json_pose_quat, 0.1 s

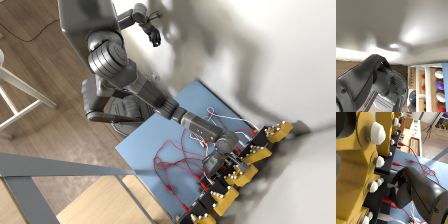R 323 -674 102, 31 -31 -90, -92 -33 -21, 0, tips 14 37 105, 18 57 108, 7 45 63, -10 43 56, -22 42 51. L 260 116 110, 3 -64 -77, -54 -66 53, 8, tips 18 -31 106, 18 -63 108, 7 -44 74, -10 -41 66, -21 -39 60. Base. Camera 77 -608 940, 13 33 -94, 96 -29 3
{"right": {"position": [0.323, -0.674, 0.102], "rotation": [0.032, 0.784, -0.579, 0.221], "gripper": 0.000, "thumb": [0.014, 0.037, 0.105], "index": [0.018, 0.057, 0.108], "middle": [0.007, 0.045, 0.063], "ring": [-0.010, 0.043, 0.056], "little": [-0.022, 0.042, 0.051]}, "left": {"position": [0.260, 0.116, 0.110], "rotation": [0.323, 0.904, -0.260, 0.109], "gripper": 0.008, "thumb": [0.018, -0.031, 0.106], "index": [0.018, -0.063, 0.108], "middle": [0.007, -0.044, 0.074], "ring": [-0.010, -0.041, 0.066], "little": [-0.021, -0.039, 0.060]}, "base": [0.000, 0.000, 0.000]}

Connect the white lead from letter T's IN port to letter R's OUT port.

{"right": {"position": [0.326, -0.680, 0.103], "thumb": [0.022, 0.065, 0.084], "index": [0.026, 0.029, 0.084], "middle": [0.007, 0.045, 0.062], "little": [-0.021, 0.041, 0.051]}, "left": {"position": [0.261, 0.115, 0.110], "rotation": [0.322, 0.904, -0.260, 0.109], "index": [0.018, -0.064, 0.108], "middle": [0.007, -0.043, 0.074], "ring": [-0.010, -0.040, 0.065]}}
